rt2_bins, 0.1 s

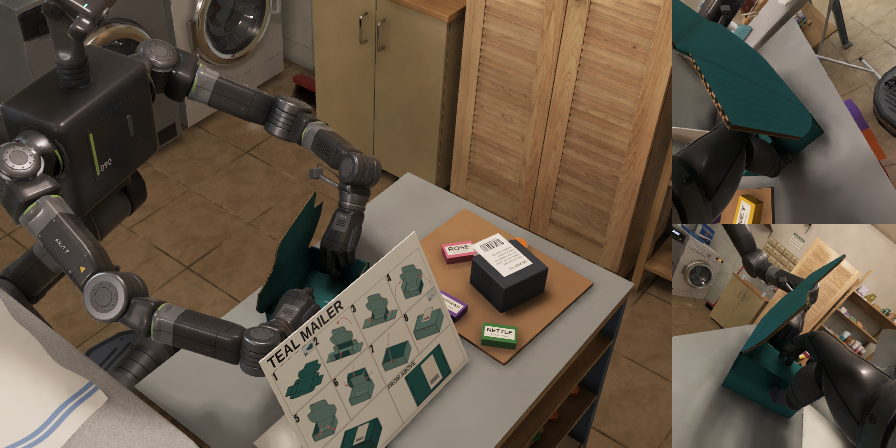R 579 -96 928, -5 52 -85, -8 85 52, 45, tips 14 17 124, 24 80 125, 6 75 125, -10 40 66, -21 39 60. L 555 105 894, 6 3 -100, 0 100 3, 4, tips 16 -38 123, 23 -58 124, 7 -56 123, -10 -44 56, -22 -42 51. Base. Camera 1258 -1154 2279, -37 66 -66, 88 48 -1

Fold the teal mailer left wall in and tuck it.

0 128 128 126 119 127 128 137 128 128 128 128 128 128 128 128 128 128 128 128 128 128 128 128 128 128 128 128 128 255 128 128 128 128 128 128 128 128 128 128 128 128 128 128 128 128 128 128
